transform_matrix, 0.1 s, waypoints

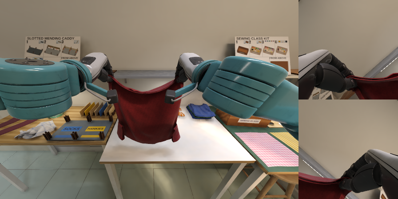R 517 -106 1272, 77 1 -64, 64 1 77, 0, tips 16 41 125, 21 52 126, 4 48 124. L 514 141 1273, 77 2 -64, -64 -1 -77, 0, tips 18 -44 125, 22 -53 126, 4 -44 123. Base. Head 0 28. Camera 167 0 1367, 89 0 -46, 0 -100 0
right matrix: -0.011 0.644 0.765 0.517 1.000 0.009 0.007 -0.106 -0.002 0.765 -0.644 1.272; gripper: 0.000; thumb: 0.016 0.041 0.125; index: 0.021 0.052 0.126; middle: 0.004 0.048 0.124
left matrix: 0.017 -0.644 0.765 0.514 -1.000 -0.007 0.016 0.141 -0.005 -0.765 -0.644 1.273; gripper: 0.000; thumb: 0.018 -0.044 0.125; index: 0.022 -0.053 0.126; middle: 0.004 -0.044 0.123
base: 0.000 0.000 0.000
head: -0.001 0.480

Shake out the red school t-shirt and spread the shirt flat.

right matrix: -0.011 0.645 0.764 0.518 1.000 0.009 0.007 -0.106 -0.002 0.764 -0.645 1.271; thumb: 0.019 0.076 0.108; index: 0.018 0.029 0.114; middle: 0.005 0.038 0.119
left matrix: 0.022 -0.646 0.763 0.517 -1.000 -0.010 0.020 0.141 -0.005 -0.763 -0.646 1.272; gripper: 0.001; thumb: 0.019 -0.074 0.109; index: 0.019 -0.030 0.115; middle: 0.005 -0.036 0.119
base: -0.036 0.000 0.003
head: 0.000 0.485
